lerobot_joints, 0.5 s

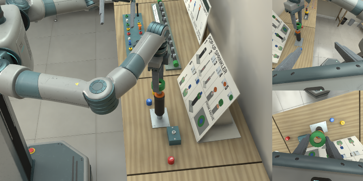R joints 94 32 -82 85 -87 101 -103, 678 -192 215, -1 0 -100, 40 92 0, 56. L joints 67 38 -33 108 -66 88 -5, 537 94 351, -11 -81 -58, -95 -9 31, 128. Torso joints 714. Camera 522 -1356 1258, 4 74 -67, 99 -10 -5
{"right_j1.pos": 94.1, "right_j2.pos": 31.9, "right_j3.pos": -81.5, "right_j4.pos": 84.6, "right_j5.pos": -87.3, "right_j6.pos": 101.0, "right_j7.pos": -103.0, "right_grip.pos": 44, "left_j1.pos": 67.1, "left_j2.pos": 37.8, "left_j3.pos": -32.9, "left_j4.pos": 108.1, "left_j5.pos": -66.2, "left_j6.pos": 88.0, "left_j7.pos": -5.0, "left_grip.pos": 100, "t1.pos": 714.2}

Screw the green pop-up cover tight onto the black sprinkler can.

{"right_j1.pos": 93.0, "right_j2.pos": 30.7, "right_j3.pos": -81.6, "right_j4.pos": 83.7, "right_j5.pos": -88.7, "right_j6.pos": 100.1, "right_j7.pos": -131.0, "right_grip.pos": 39, "left_j1.pos": 67.0, "left_j2.pos": 37.9, "left_j3.pos": -32.9, "left_j4.pos": 108.1, "left_j5.pos": -66.2, "left_j6.pos": 88.0, "left_j7.pos": -5.0, "left_grip.pos": 100, "t1.pos": 714.3}
